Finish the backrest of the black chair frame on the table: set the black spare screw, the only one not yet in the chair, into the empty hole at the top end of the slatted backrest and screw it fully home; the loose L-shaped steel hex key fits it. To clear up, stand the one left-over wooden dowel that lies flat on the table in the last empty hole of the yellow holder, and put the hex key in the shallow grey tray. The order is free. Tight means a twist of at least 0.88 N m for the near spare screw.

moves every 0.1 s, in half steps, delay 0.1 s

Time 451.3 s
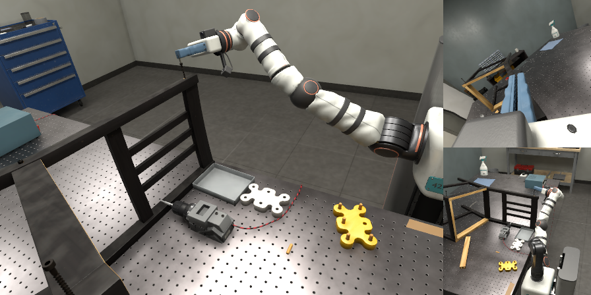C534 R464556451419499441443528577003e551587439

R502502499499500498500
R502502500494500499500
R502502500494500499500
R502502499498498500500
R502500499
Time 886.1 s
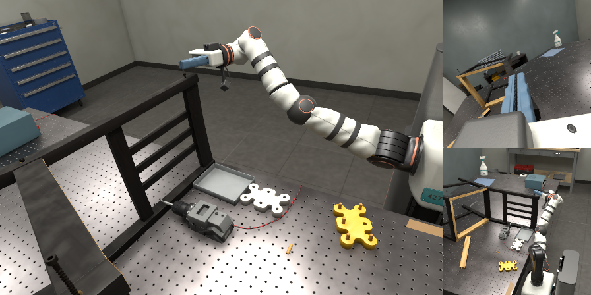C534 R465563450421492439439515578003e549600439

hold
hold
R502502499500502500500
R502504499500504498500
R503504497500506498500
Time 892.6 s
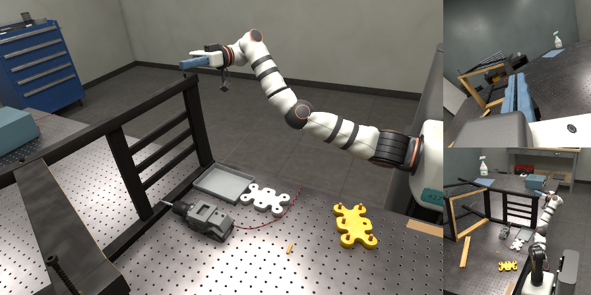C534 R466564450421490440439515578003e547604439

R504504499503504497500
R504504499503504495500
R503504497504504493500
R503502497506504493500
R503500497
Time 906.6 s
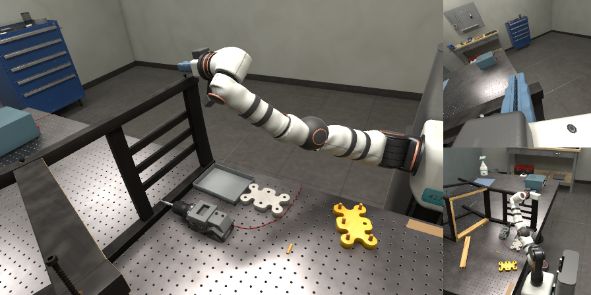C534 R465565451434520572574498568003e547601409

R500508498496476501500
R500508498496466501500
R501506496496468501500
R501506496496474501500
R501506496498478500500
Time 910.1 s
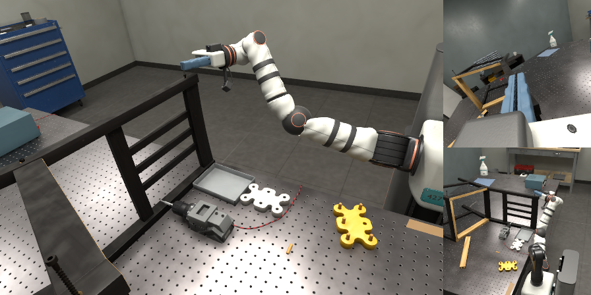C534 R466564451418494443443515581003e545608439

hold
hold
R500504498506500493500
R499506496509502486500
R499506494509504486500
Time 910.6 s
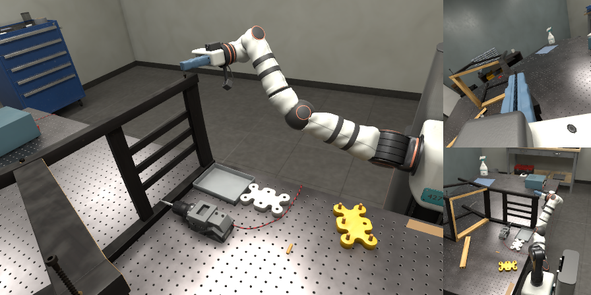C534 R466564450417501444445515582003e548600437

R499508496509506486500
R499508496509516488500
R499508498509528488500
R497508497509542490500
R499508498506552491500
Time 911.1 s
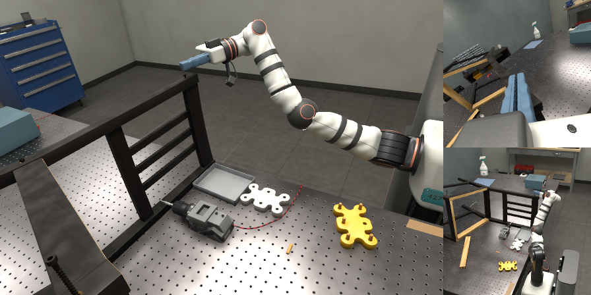C534 R465564450409512459461514591003e547600432

R499508498508558492500
R498508500509568490500
R498510501509580488500
R498510501509586488500
R500510502509584488500
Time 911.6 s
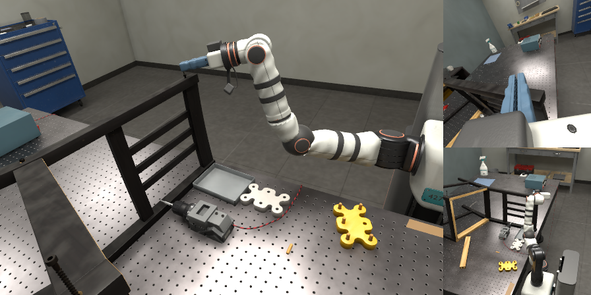C534 R465565451406519529531507595003e542612415

R500510500509570490500
R500510500506556491500
R500510502504552491500
R500508498503536495500
hold
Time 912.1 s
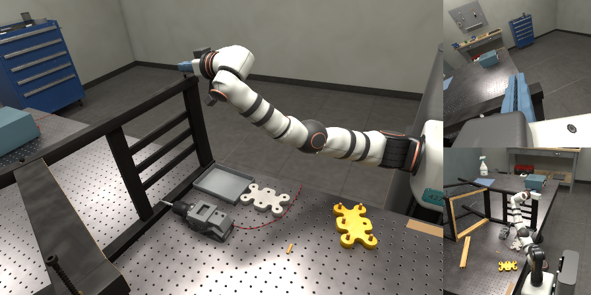C534 R465565451434520572573498568003e547602408

R500508498497494497500
R500508498494476501500
R500508498494466501500
R501506496496468501500
R501506496498474501500
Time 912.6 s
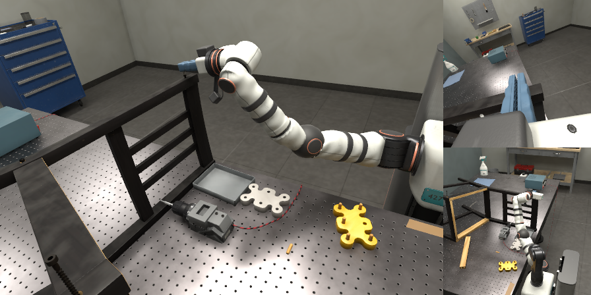C534 R465565451420521557559502581003e545607408

R501506496498476500500
R501506496498484500500
hold
hold
R501498496499498496500
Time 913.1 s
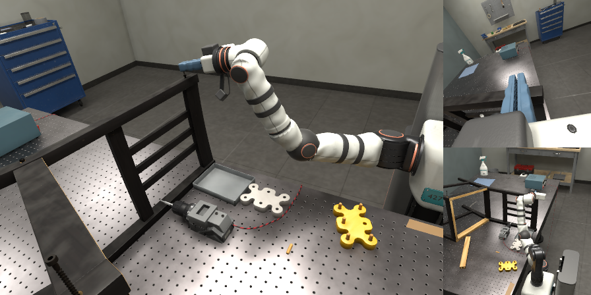C534 R465564451413519545546504589003e543611411

R499492498497490497500
R499492498493454503500
R499494496490418510500
R499494494489406514500
R507494496489406514500
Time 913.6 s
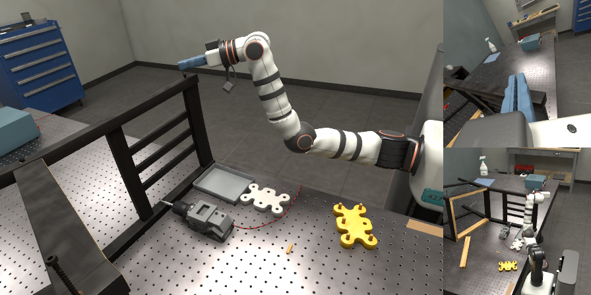C534 R464564450402518505506510599003e543609418

R511494496490424518500
R511494498487448522500
R506496499485460521500
R506498501485462521500
R507500504485464519500
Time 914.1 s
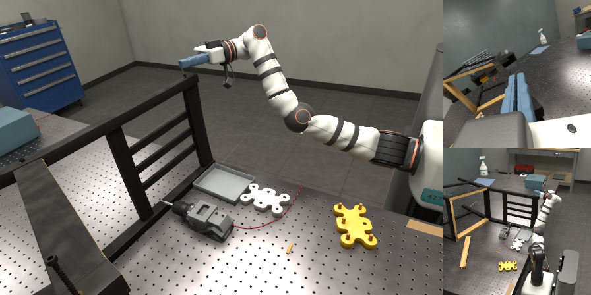C534 R465563450415499448448516584003e546604434

R506502501491478512500
R507504497497496505500
R506504493
hold
hold
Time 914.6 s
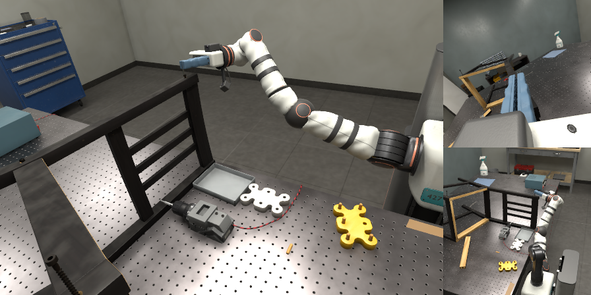C534 R466563450422489438437516576003e548603439

hold
R500504498500502500500
R501506496502504500500
R505504497502506499500
R504504499502506499500
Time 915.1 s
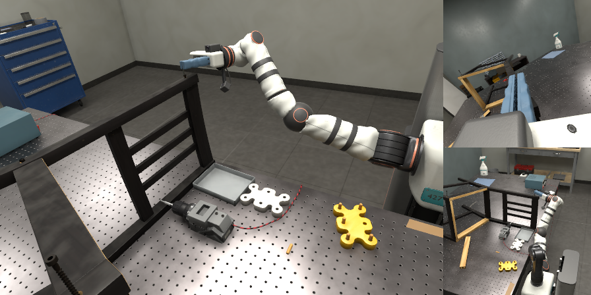C534 R466564451420489441440515578003e546608439

R504504499503504497500
R504504499503504495500
R503506497504504493500
R501504496506504493500
hold
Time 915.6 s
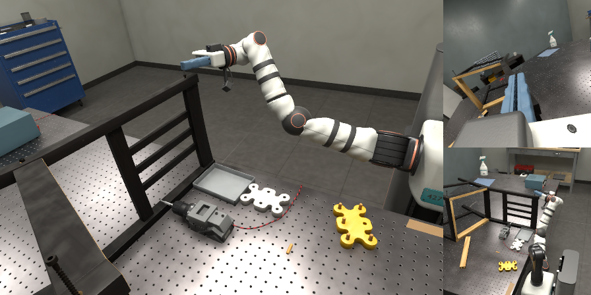C534 R466564451418494444443515581003e546607438

hold
hold
R500504498506500491500
R499506496509502486500
R499508494509504486500
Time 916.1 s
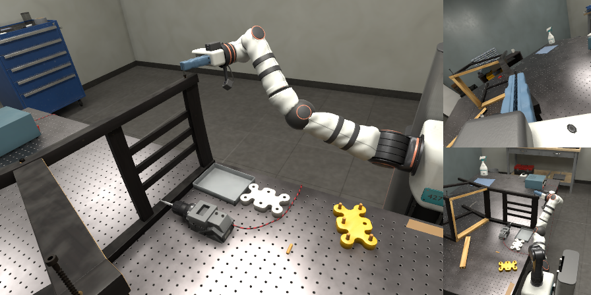C534 R466564450417499444444515582003e547603437

R499508496509506486500
R499508496509516486500
R497508497507528487500
R497508497507542489500
R499508498508552492500
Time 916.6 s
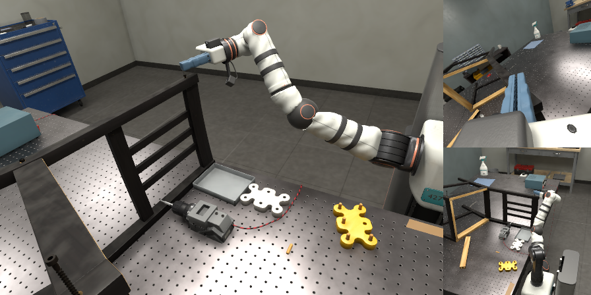C534 R465564450410511459461515591003e547600432

R499508498510558492500
R496508499509568490500
R498510500509580488500
R498510501509586488500
R500510502509584488500
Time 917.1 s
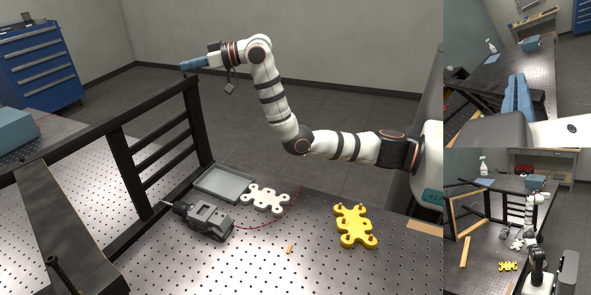C534 R465564451406519529531507595003e542612415

R500510502507570489500
R500510500504558491500
R500510500504552491500
R500508498504534493500
hold
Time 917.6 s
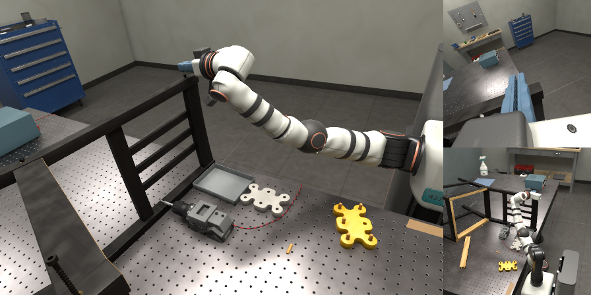C534 R465565451433520572573498569003e546603408

R500508498496492499500
R500508498494474501500
R500508498496466501500
R501506496496468501500
R501506496496474501500
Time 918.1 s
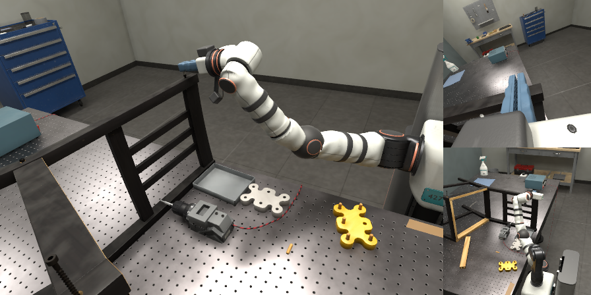C534 R465564451419520554556502583003e544609409

R501506496498478500500
R501506496499486498500
R501506496499494498500
hold
hold
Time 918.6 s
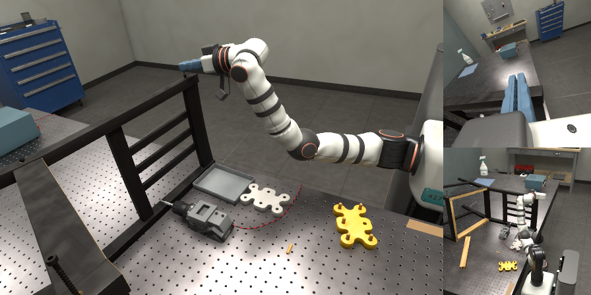C534 R465564451413519545546504589003e543611411

R501498496499498498500
R500492498497490497500
R499492498491454502500
R499494496490418510500
R501494496491406514500
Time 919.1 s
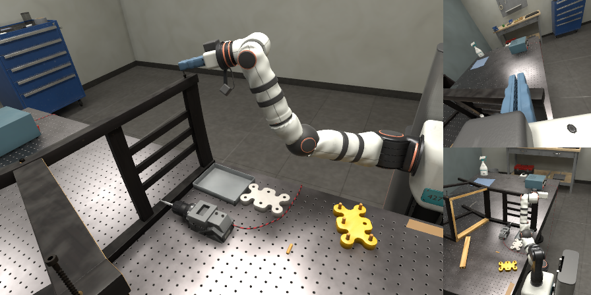C534 R464564451403520513515509598003e543609418

R505494497491410514500
R509494496488426518500
R511494496487446520500
R508498500487460520500
R506500501485466519500
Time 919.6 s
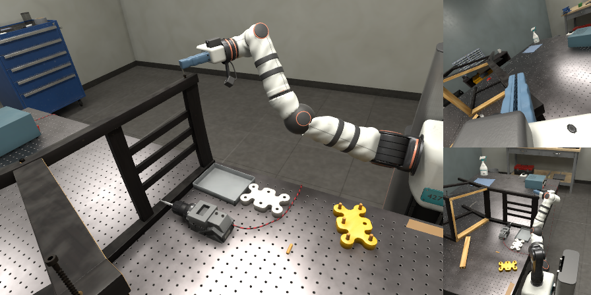C534 R465563450411504454455515588003e546603432

R505500503485466519500
R506500501488474516500
R506502499494492507500
R503506495500502502500
R504504493502502500500
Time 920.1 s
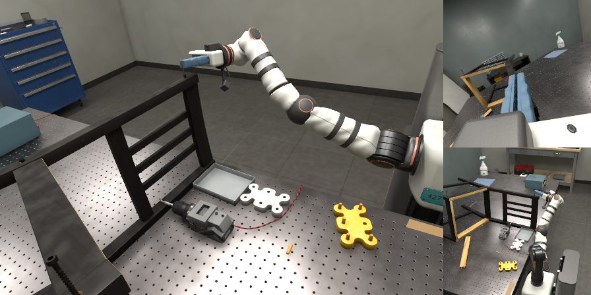C534 R466563451422489438437515576003e548603440

hold
hold
hold
R500502498500502500500
R503504497500504500500
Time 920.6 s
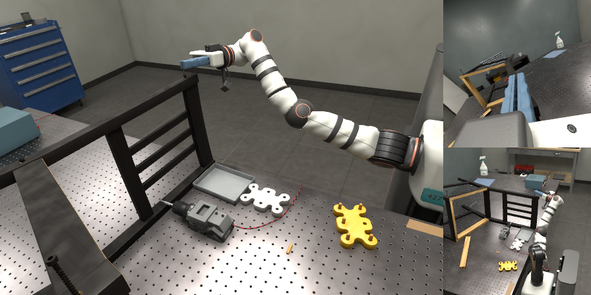C534 R466563451422489438437515576003e548604440

R505504497502506499500
R504504499503506497500
R504502499503504497500
R504504499503504497500
R503504497503504495500
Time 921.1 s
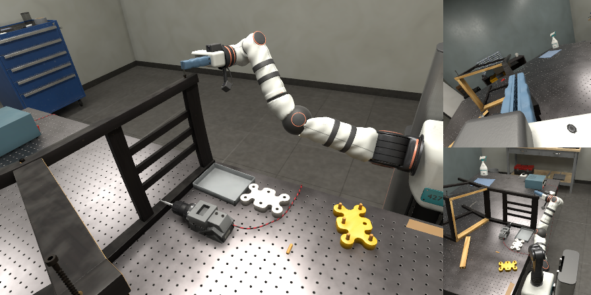C534 R466564451419491443442515580003e545609439

R501504496506504493500
R503500497505502495500
hold
hold
hold
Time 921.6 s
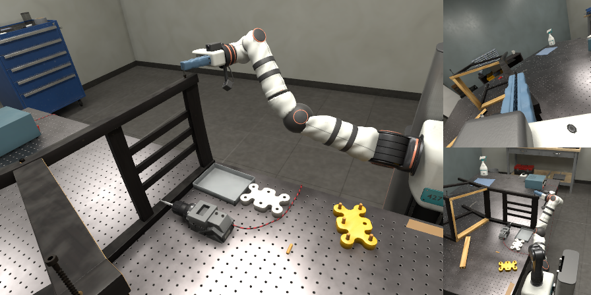C534 R466564451417496444444515581003e546606437

R500504498504500493500
R499506496509502486500
R499506494511504486500
R499508496509506488500
R499508496507516487500
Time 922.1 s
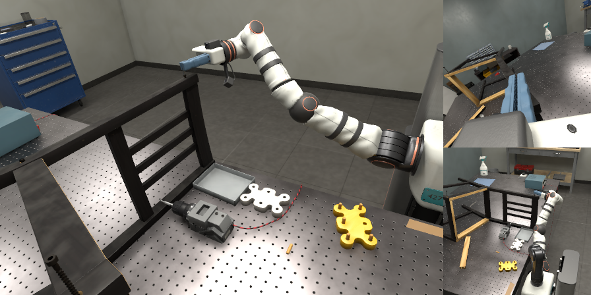C534 R466564450416506446447514584003e550596436

R497508497507528487500
R497508497509540490500
R499508498508550492500
R499508498508556492500
R499508498509566490500
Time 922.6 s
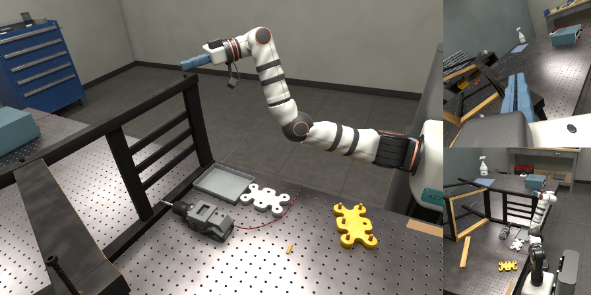C534 R465564450403515483485512598003e543611427

R498510500509580488500
R498510501509586488500
R500510502509584488500
R500510502507572489500
R500510500504558491500
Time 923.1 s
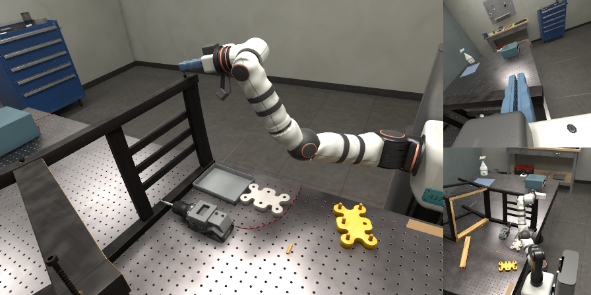C534 R465564451415520549550503586003e543611411

R500510500504552491500
R500508498504538493500
hold
R500508498496492499500
R500508498496474501500
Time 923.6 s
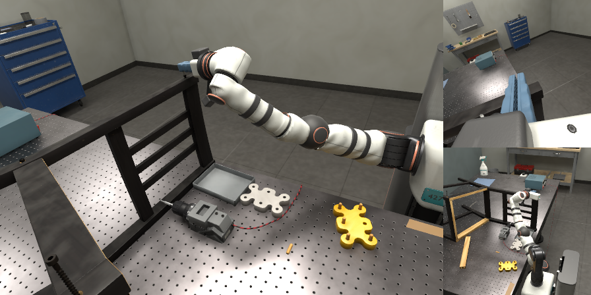C534 R465564451432520570572499570003e547602408

R500508498496466501500
R500506498496468501500
R500506498496474501500
R501506496496478499500
R501506496498486500500
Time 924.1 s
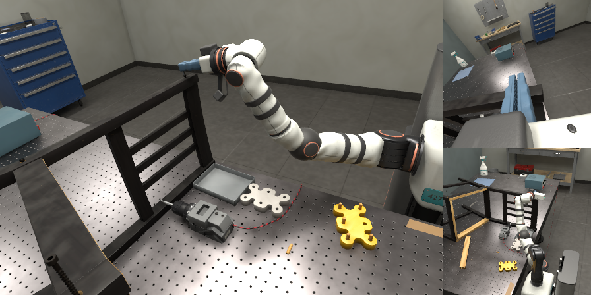C534 R465564451415520549550503586003e544610409

hold
R501506496500498498500
hold
hold
R501498496499498498500
